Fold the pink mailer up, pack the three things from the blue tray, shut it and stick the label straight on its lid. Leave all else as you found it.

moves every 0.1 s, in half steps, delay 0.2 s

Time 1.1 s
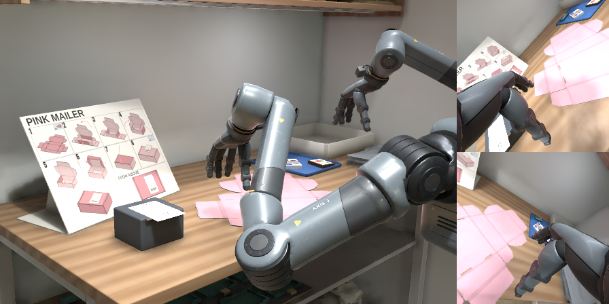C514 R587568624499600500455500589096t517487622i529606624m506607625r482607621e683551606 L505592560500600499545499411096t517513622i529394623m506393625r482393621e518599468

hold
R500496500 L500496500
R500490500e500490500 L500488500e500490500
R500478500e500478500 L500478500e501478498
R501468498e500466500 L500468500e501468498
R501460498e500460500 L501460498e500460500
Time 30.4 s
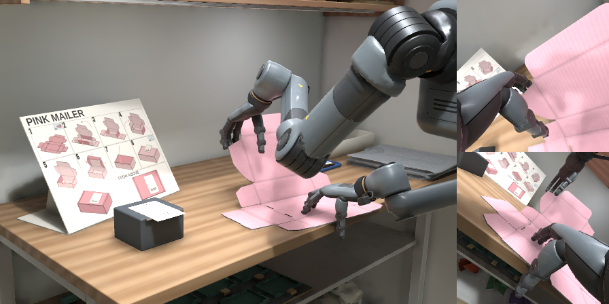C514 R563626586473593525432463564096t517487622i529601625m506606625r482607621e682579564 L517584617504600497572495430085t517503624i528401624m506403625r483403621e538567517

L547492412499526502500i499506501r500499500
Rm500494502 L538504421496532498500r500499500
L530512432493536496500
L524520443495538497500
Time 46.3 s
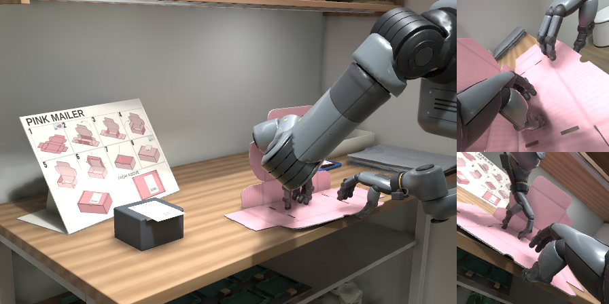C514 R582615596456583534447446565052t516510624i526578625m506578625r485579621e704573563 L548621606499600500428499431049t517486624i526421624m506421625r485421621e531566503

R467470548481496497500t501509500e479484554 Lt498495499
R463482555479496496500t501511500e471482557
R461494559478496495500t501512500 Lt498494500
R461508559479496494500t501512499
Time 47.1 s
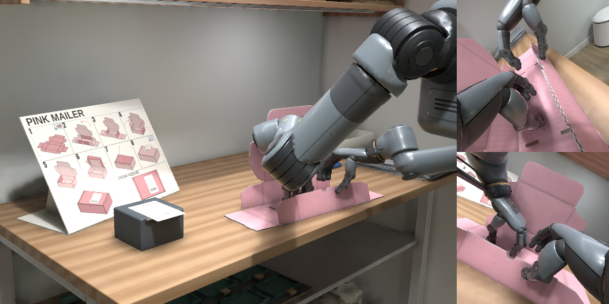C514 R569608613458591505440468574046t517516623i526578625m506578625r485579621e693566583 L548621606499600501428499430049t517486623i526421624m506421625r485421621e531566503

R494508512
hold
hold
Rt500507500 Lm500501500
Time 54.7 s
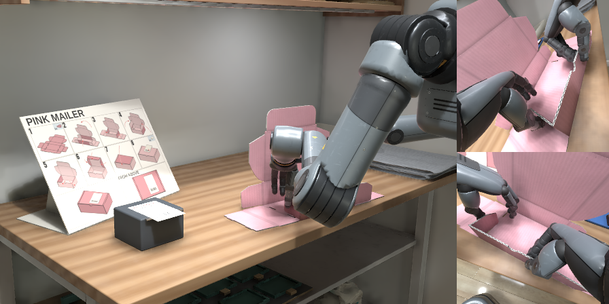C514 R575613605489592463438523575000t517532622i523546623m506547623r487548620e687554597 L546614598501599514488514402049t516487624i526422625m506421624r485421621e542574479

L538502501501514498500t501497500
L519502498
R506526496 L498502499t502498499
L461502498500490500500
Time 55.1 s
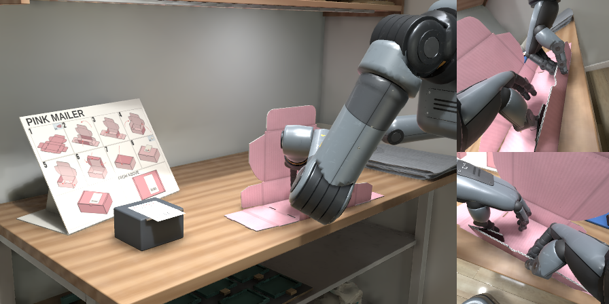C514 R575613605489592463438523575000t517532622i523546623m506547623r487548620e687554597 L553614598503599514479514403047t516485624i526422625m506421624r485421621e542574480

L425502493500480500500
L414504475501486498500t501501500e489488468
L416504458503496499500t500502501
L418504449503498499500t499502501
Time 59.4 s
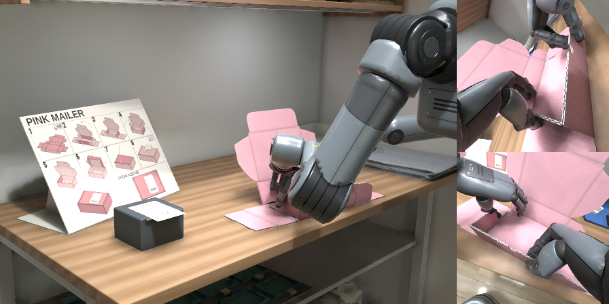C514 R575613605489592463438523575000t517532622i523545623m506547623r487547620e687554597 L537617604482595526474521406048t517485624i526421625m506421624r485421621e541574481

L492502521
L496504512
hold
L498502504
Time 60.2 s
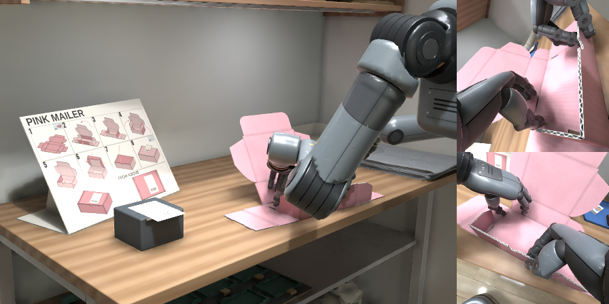C514 R575613605489592463438523575000t517532622i523545623m506547623r487547620e687554597 L534615605483595526473521406048t517485624i526421625m506421624r484420620e539573483

L449490427491488478500r500500501
L453508425489488474500r500501501
L450516421488496476500
L443518417489506486500
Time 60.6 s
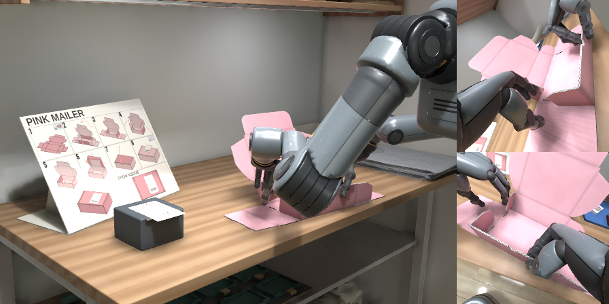C514 R575613605489592463438523575000t517532622i523545623m506547623r487547620e687554597 L523613589496598519483518403048t517485624i526421625m506421624r484420621e533566470

L435512420492520498500e455430452
R505518498498500499500 L431508425495530506500e458430463
R502502501495500506500 L428506425495534509500e465434471
R503488504489500512500 L435504433497530510500
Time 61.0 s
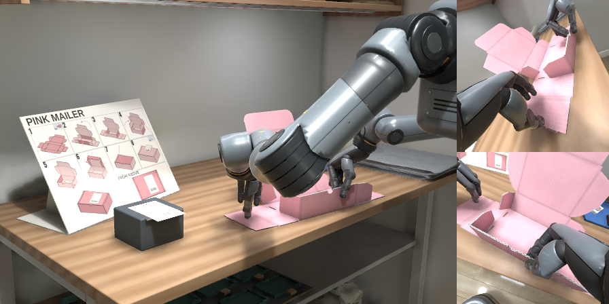C514 R575612605488592462437523575000t517532622i523546623m506547623r487547620e687554597 L509615571499599515468514406048t517485624i526421625m506421624r485421621e524552459

R506476505486500520500 L452500449497524510500
R510470507483500525500 L471500465497516505500
R511470505480500526500 L485500481498508504500
R510476507482500522500 L495502493499504502500
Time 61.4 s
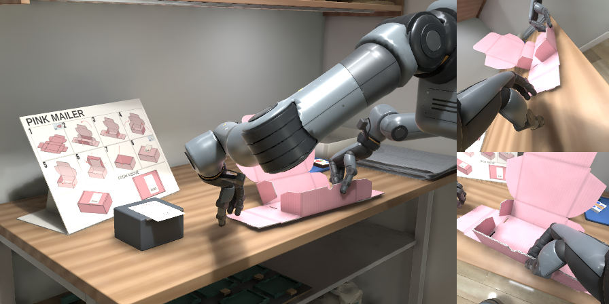C514 R576607606475584453434521572000t517533622i523546624m506547623r487547619e694553596 L500615561496599515453511413048t517485624i526421625m506421624r485421621e520544456

R506482505486500518500e524486501
R503490504492500512500
R502494501495500506500
R502498501
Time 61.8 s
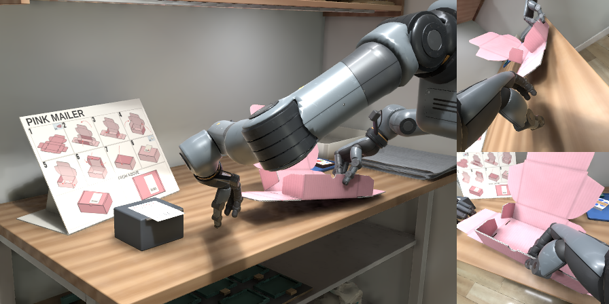C514 R577603606466577446432519571000t517533622i523547624m506547623r487546619e699551596 L499616560496599514451510413048t517485624i526421625m506421624r485421621e520544456

hold
R500500500
hold
hold
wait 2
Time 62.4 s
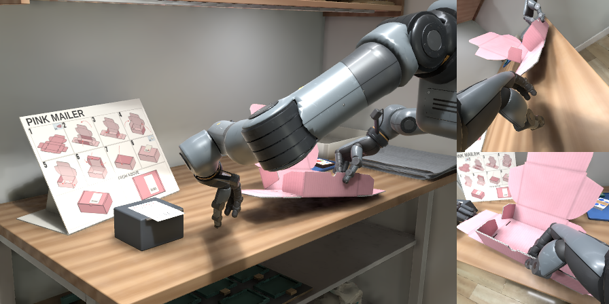C514 R577603606466577446432519570000t517533622i523547624m506547623r487546619e699550596 L499616560496599514452510413048t517485624i526421625m506421624r485421621e520544456

R502500496t503527488i499482490 L503498499
hold
L501498498
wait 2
L535510524504506496500
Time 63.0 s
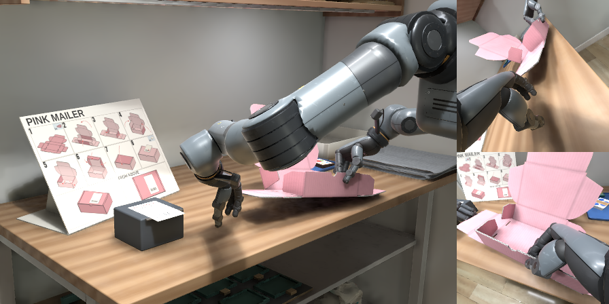C514 R577603606466577446432519570000t517533622i523547624m506547623r487546619e700550596 L500615560496599514452510413048t517485624i526421625m506421624r485421621e520544455

R500502500500500500500 L564518546508512493500
R496512498507500490500 L555514541506514492500
R492524494514500480500 L529504526503512495500
R488530492517500475500 L518500518500512496500
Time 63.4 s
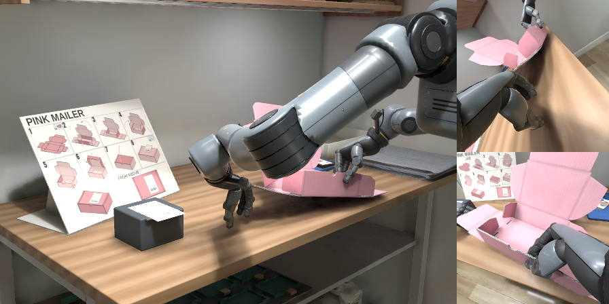C514 R577605606470580449433520571000t517533622i523547624m506547623r487547620e698551596 L510618568502598518445516418048t517485624i526421625m506421624r485421621e521549460

R489532490517500475500 L517496515499512497500
R491532491517500475500 L517492515499510497500
R496536491516500477500 L517490515499510497500
R499528493510500485500 L512492513i500501500
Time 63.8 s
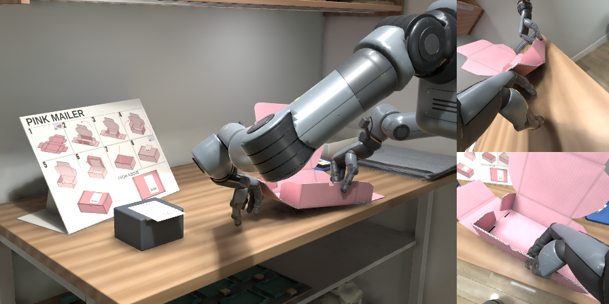C514 R576611605484590459437522574000t517533622i523546623m506547623r487547620e690554596 L513617571505598518440517422048t517485624i526421625m506421624r485421621e520550464

R506524496503500490500 L509490509500506500500
R507526495 L515482514499510497500
Ri499484492r500498499 L521472524501516494500
L525466531503518490500i500499500
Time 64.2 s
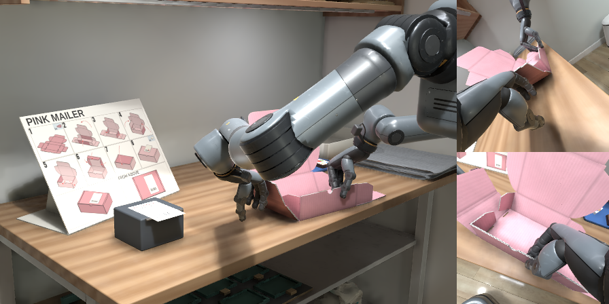C514 R575613604490593464438523575000t517532622i523546623m506547623r487547620e687554597 L516614573508598517435518426047t517485624i526422625m506421624r485421621e519551467

L525464531505518489500
L525464531506518488500
L526468529507518486500
L528474532508516484500
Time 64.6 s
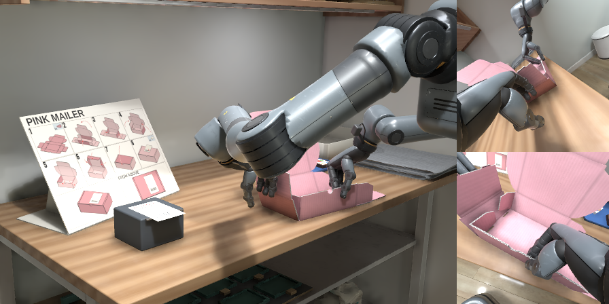C514 R575613604490592463438523575000t517532622i523545623m506547623r487547620e687554597 L523605580519596519427527438048t517485624i526421625m506421624r485421621e518552473

L522480531508512484500
L481486520505496494500
L433490509500478504500m500498501
L411494511496472507500e487480495
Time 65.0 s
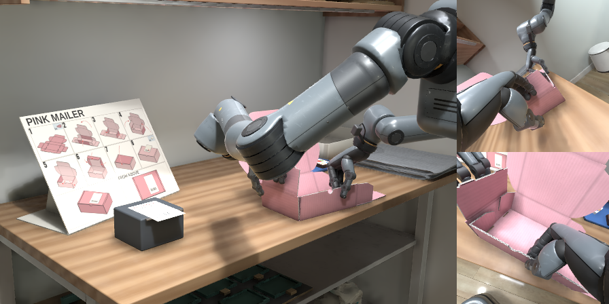C514 R575613604490592463438523575000t517532622i523545623m506546623r487547620e687554597 L525601584527593523426536443048t517485624i526421625m506422624r485421621e518554479

L411494525496472503500
L426496550494476495500
L435498570493480487500
L440498579493484483500m500500499
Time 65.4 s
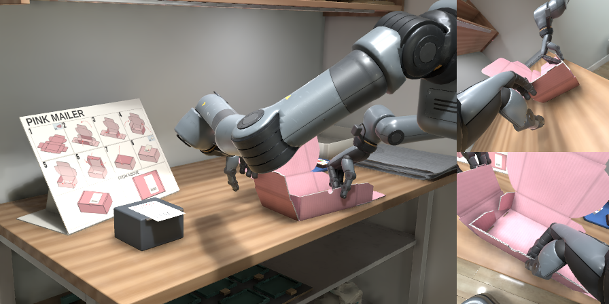C514 R575613604490593463438523575000t517532622i523545623m506546623r487547620e687554597 L507599590522594525439533428048t517485624i526421625m506420625r485421621e516551483

L439496581494484481500m500501499
L444496579493486483500
L454496578495486484500
L491498576495488488500
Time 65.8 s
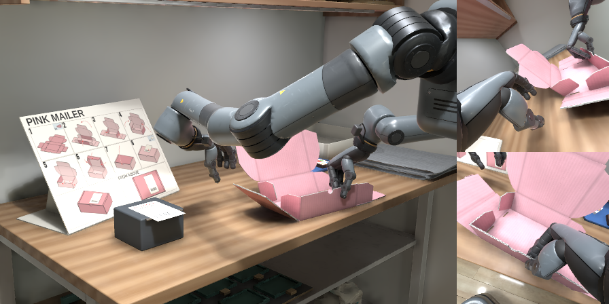C514 R575613604490592463438523575000t517532622i523545623m506546623r487547620e687554597 L496598606532592523453537420048t517485624i526421625m506421624r485421621e516548507

L535502569
L550504525498498499500
L548502473e489536416
L543504441
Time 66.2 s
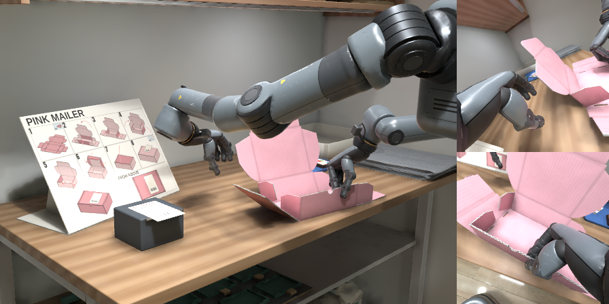C514 R575613604489592463438523575000t517531622i523545623m506546623r487547620e687554597 L501598617536590522459537417048t517485624i526421625m506421624r485421621e519547518

L545504438
L546504440
L544504444
L534504455
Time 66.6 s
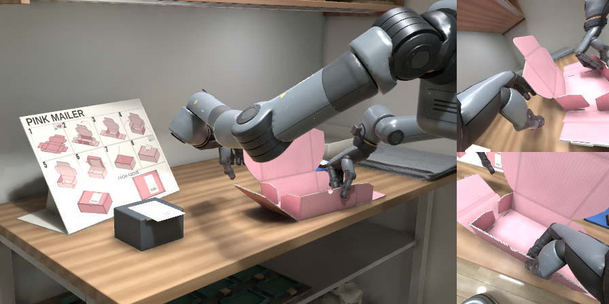C514 R575613604490592463438523575000t517531622i523545623m506546623r487547620e687555597 L511598604536591523459537417048t517485624i526421625m506421624r485421621e517553496

L521502468
L481500470500500500500i500501500
L441498466501500503500
L442500451499502511500e489478468
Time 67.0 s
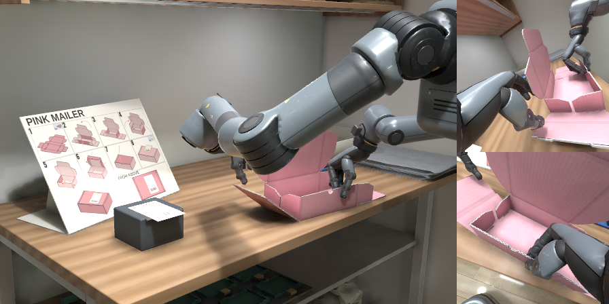C514 R575613604490592463438523575000t517531622i523545623m506546623r487547620e687555597 L511598595535591523459537417048t517485624i526421625m506421624r485421621e517554486

L467502436499502524500e491472435
L491506428500500531500e498470416
L505508428499500533500
L511520429498500530500
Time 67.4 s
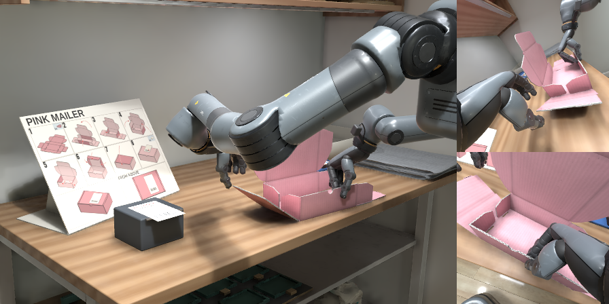C514 R575613604490592463438523575000t517531622i523545623m506546623r487547620e687554597 L504598581518596523453529417048t517485624i526421625m506421624r485421621e516548473

L515534431495500527500
L514540446495498518500
L512540463496498507500
L505530480496498503500
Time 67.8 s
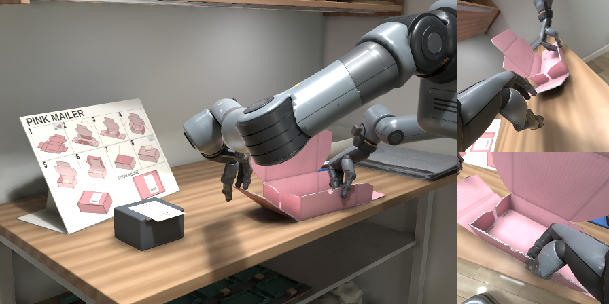C514 R575613604490592463438523575000t517531622i523545623m506546623r487547620e687554597 L506604568501598521450519416048t517485624i526421625m506421624r485421621e518542457

L503516495
L500508500
hold
hold
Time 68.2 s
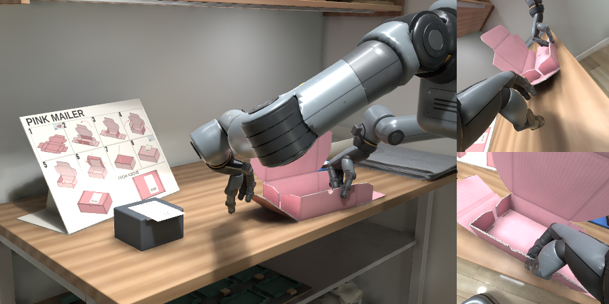C514 R575613604490592463438523575000t517531622i523545623m506546623r487547620e687554597 L508608565500598520450517415048t517485624i526421625m506421624r485421621e520543455

hold
hold
L498502504
L497502505
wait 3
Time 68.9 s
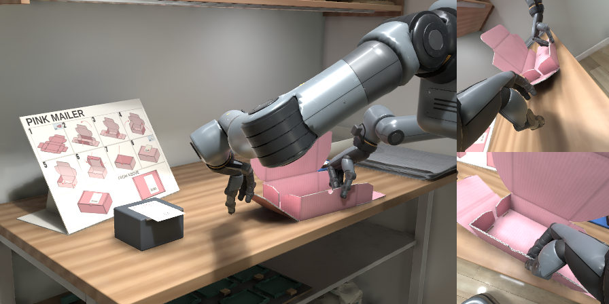C514 R575613604490592463438523575000t517531622i523545623m506546623r487547620e687554597 L507608565500598520450517415048t517485624i526421625m506421624r485421621e520543456

R506524496501500498500 L510520512499508497500
L525536522497516496500
R506524496502500501500 L536526534496524496500i500499500
R506524496502500501500 L543508544496528496500
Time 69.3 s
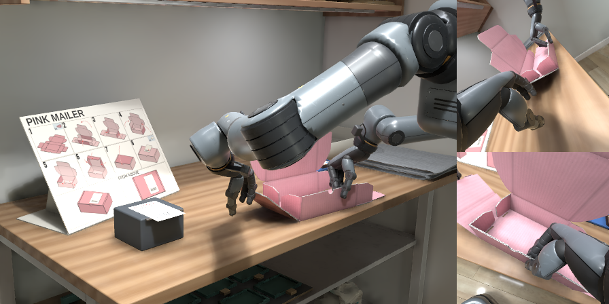C514 R575613604489593465438521575000t517531622i523545623m506546623r487547620e687555597 L511612568503598519444517419048t517485624i526422625m506421624r485421621e519546459

L540488545499528493500
L538474540504526488500
L535464538505524485500
L533462537506522483500
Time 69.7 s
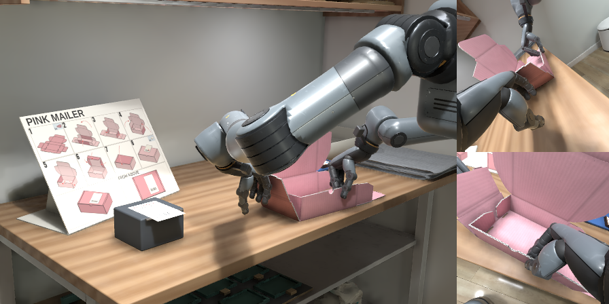C514 R576613604488593466437520576000t517531622i523545623m506546623r487547620e688555596 L519610576512598518431521431048t517485624i526421625m506421624r485421621e518550470

L535466538510520480500m500500501
L536474539513518479500
L536488534511510483500
L534502531507504486500m500499500
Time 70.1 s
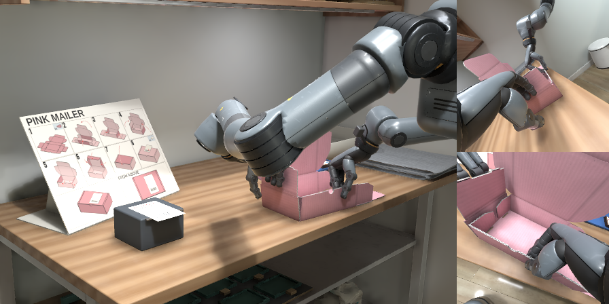C514 R576613604488593466437520576000t517531622i523545623m506546623r487547620e688555596 L528602583528593522425536445047t517485624i526421625m506422625r485421621e518553479

L535512529505500489500m500498500
L535516529505500494500m500497500
L533524528504500497500m500497500
L530532524i500496500
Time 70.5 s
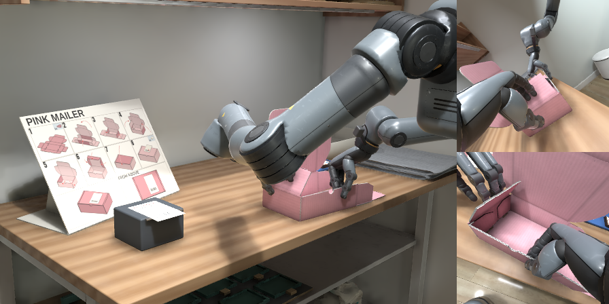C514 R576613604488593466437520576000t517531622i523545623m506546623r487547620e688555596 L537603590536589527427545448046t517485624i526424624m506423624r485421621e521558483

L523538521496500503500i500497500m500497500e505508516
L513540513491500509500i500499500e497500514
L507532508486498518500m500498501
L504520506482500527500i500501500
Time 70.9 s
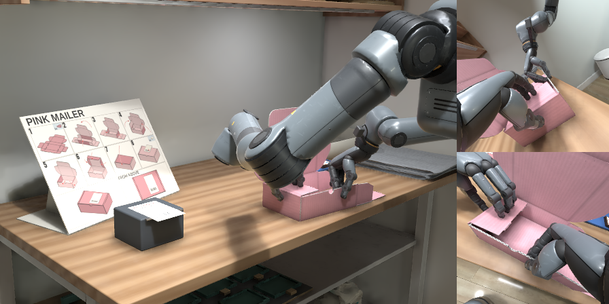C514 R576613604488593466437520576000t517531622i523545623m506546623r487547620e688555596 L542611593533592523425540447049t517485624i527420625m506420624r485421621e522560487

L504514506478500529500
L504514506478500529500m500501500
L501514503482500522500
L499512502487500516500m500502500
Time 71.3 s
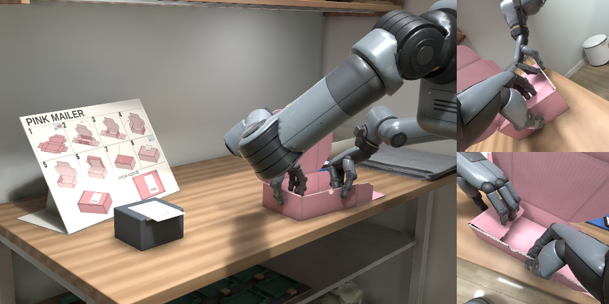C514 R576613604488593466438520576000t517531622i523545623m506546623r487547620e688555596 L542613593514598511420518443048t517485624i526423624m506419625r485421621e519556490

L499510502492500512500i500498501
Li500497501
hold
Li500498500
